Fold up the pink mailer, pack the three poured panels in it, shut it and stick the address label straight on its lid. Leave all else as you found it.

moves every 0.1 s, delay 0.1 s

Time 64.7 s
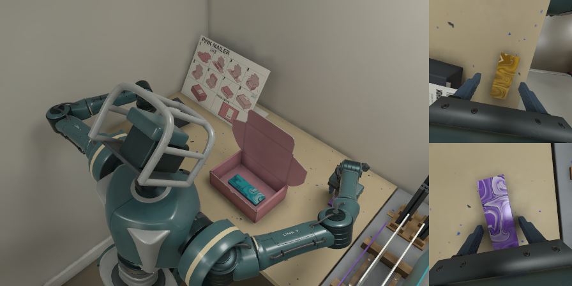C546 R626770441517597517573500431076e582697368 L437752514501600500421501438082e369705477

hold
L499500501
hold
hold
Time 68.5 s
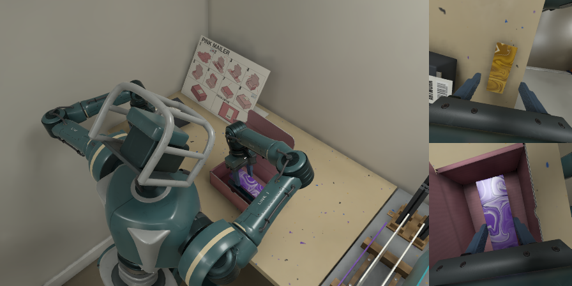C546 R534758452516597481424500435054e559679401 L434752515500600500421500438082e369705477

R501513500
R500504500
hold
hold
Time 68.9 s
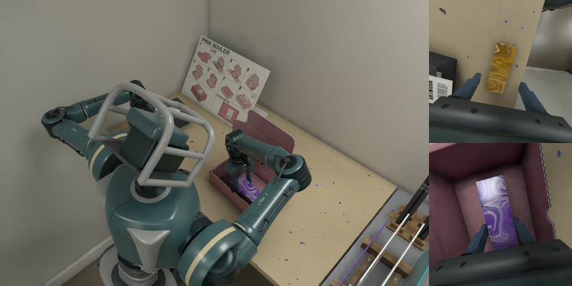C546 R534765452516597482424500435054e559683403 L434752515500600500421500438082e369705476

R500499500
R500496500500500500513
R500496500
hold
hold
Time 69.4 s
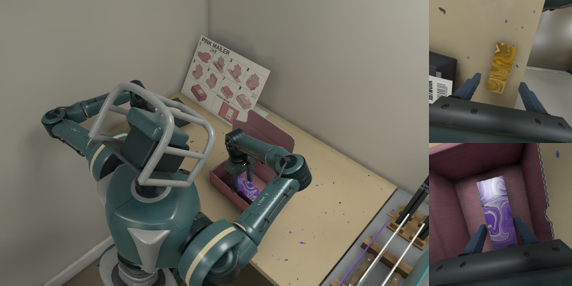C546 R534764453516597482424500435067e559683403 L434752515500600500421500438082e369705476

R500498500500500500480 L500500500500501500497
R500490500 L500501500
R501480499 L500503501
R503465497501500501500 L500506501
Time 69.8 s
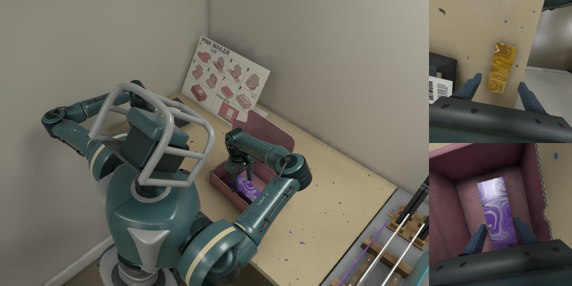C546 R534762453516597482424500435056e559682402 L434752515500600500421500439079e369705476

R506453493502500502493 L500509501
R516456484505500505500 L499512501
R526466474509500508500e533480447 L499515502500501500500
R533473468511500510500 L500518502
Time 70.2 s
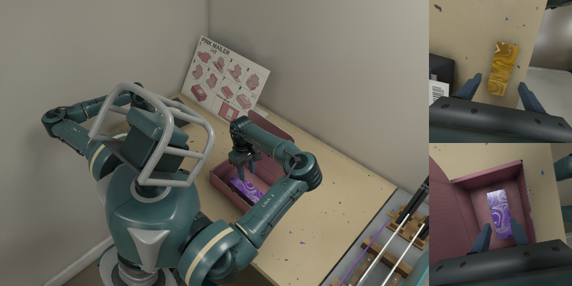C546 R537745449512598486425500434040e564672393 L434756516500600500421500439079e369705477

R534476466512500511500 L500520502500501500497
R535478467512500511500 L499520502
R537478469512500511500 L500519501500501500497
R541476478513500512500 L500514500
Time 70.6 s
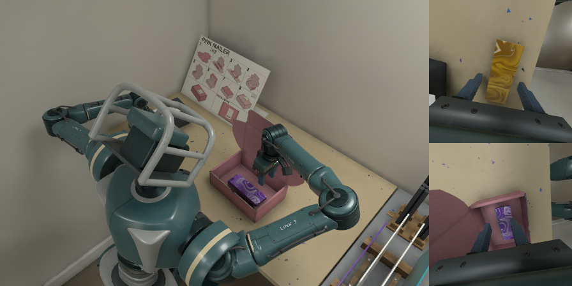C546 R554732433494600508424501435040e581672354 L434766517500600499420500440075e369704477

R544474489513500513500 L500509500
R546474501513499512500 L500505500
R545476508513499511500e502510486 L500504500
R535482509510500509500e501505495 Le500503500
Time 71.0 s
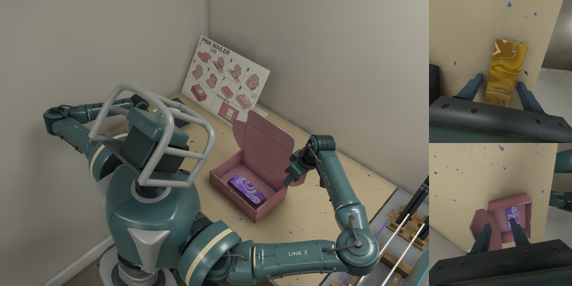C546 R573721429477593528425501434040e583679340 L434770517500600500420500441075e369703478

R523488506507500506500 L500501500500500500472
R510494503
R503498501
hold
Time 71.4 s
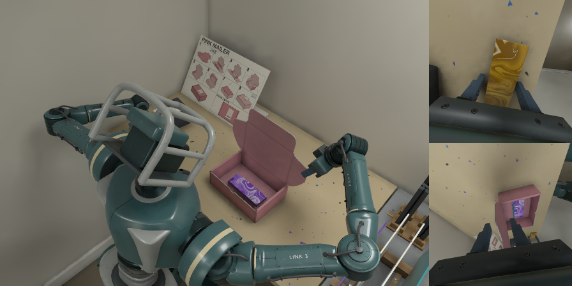C546 R582717431469588536425501434040e583680340 L434770517500600500420500441057e369704478

hold
hold
hold
L500500500500500500490
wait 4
L501491502
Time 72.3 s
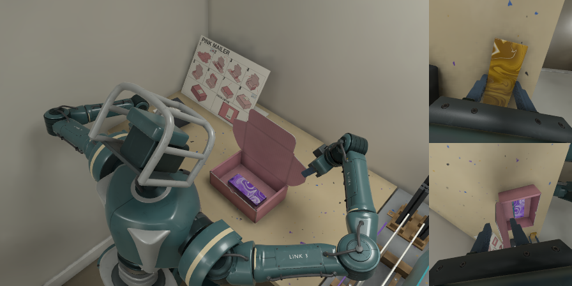C546 R582716431470588536425501434040e583680340 L434770517500600500420500440054e369704478

L505481503500499500500
L515470501
L526464498500499500500
L539471491
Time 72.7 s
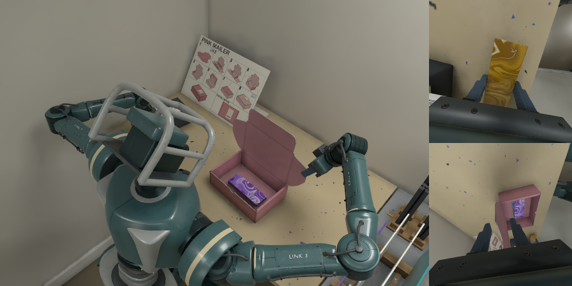C546 R582716431470588536425501434040e583680340 L438760517500600500420500440054e371703479

L548482484500499500500
L551488481
L552489480500499499500
L552488480e542479526
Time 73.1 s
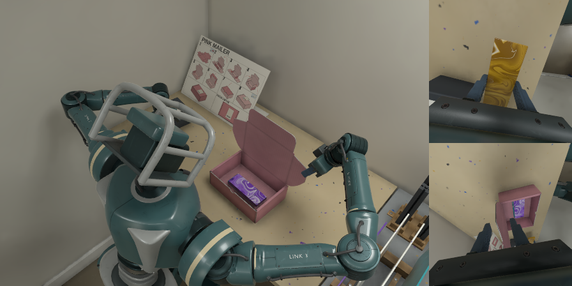C546 R582717431470588536425501434040e583680340 L459752510499600500421499439054e383697491

L552488480500499499500e544476523
L552488481e547478520
L551489480
L550490476500499499500
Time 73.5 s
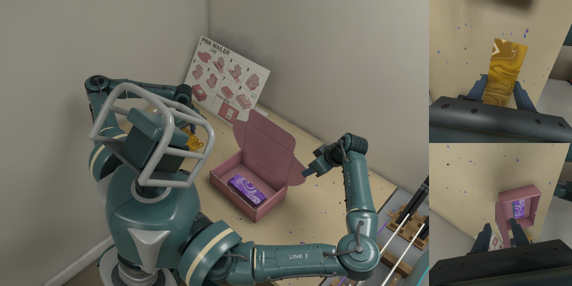C546 R582716431470588536425501434040e583679340 L484747499499600500422499437054e409685503

R500501500 L548492472
L545494467e550486504
L542496464500499499500e550487500
L540498461e548490497
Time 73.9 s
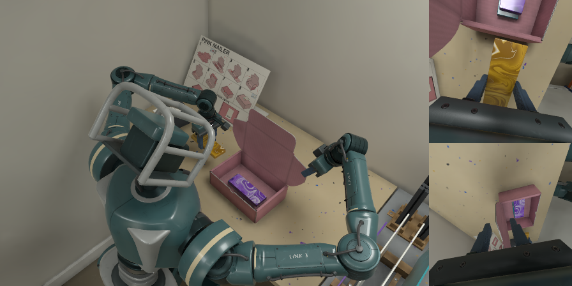C546 R582717431470588536425501434040e583680340 L502744486500600500423500437054e426681506

L539499460e550492493
L540498460e551493489
L540498460499499500500e550495486
L539498460e549496482
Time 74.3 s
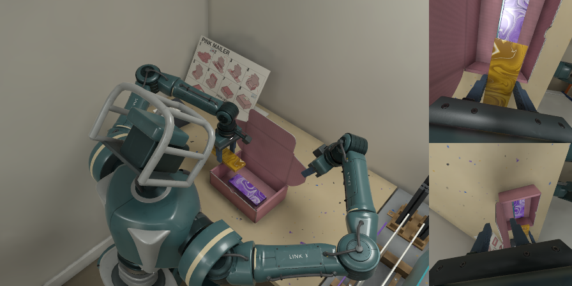C546 R582717431470588536425501434040e583680340 L519744468500600500423500436054e449677502

L538501462500499499500e547498479
L533514467e540506481
L525529475e533516485
L513539487e521520492
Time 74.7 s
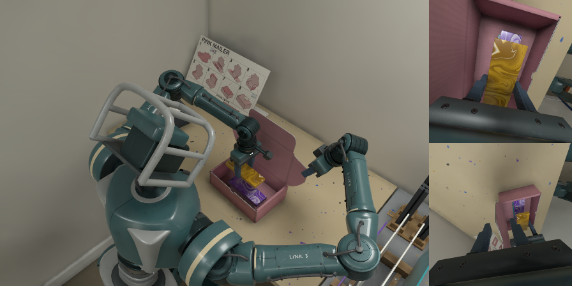C546 R582717431470588536425501434040e583680340 L535750451500600500424500435054e473679492

L504539496e510519498
L499527501
L499513501
L499504501
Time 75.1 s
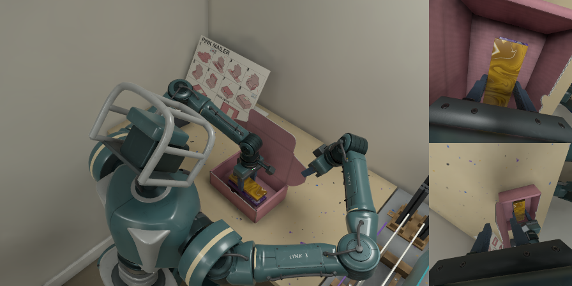C546 R582717431470588536425501434040e583680340 L536762450500600500424500435054e476685491

L500501500
hold
hold
L500500500500500500513
hold
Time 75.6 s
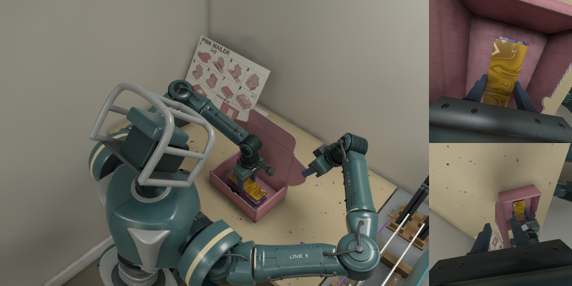C546 R582717431470588536425501434040e583680340 L536762450500600500424500435058e476685492

hold
hold
L500498500
L500491500
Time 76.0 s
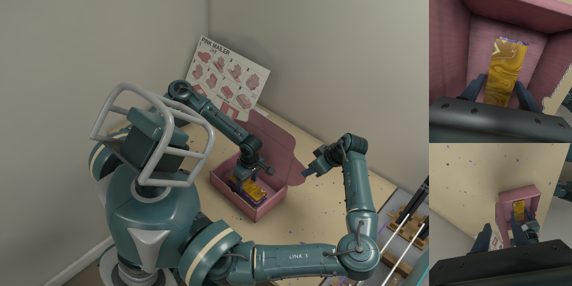C546 R582717431470588536425501434040e583680340 L536762450500600500424500435067e476685492

L499480501500500500473
L497465504499500499500
L494456508498500498500e480477507
L485460519494500495500
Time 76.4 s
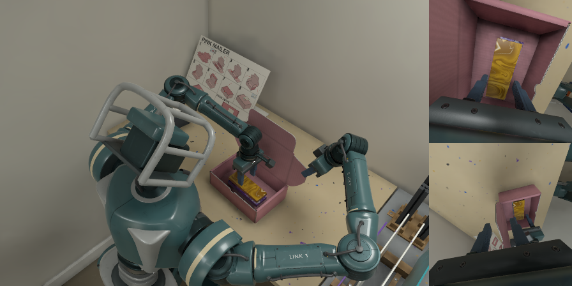C546 R582717431470588536425501434040e583680340 L535748452502600498424500435044e471678493

L476469529491500492500
L471476536489500491500
L470479537488500490500
L470480538488500490500
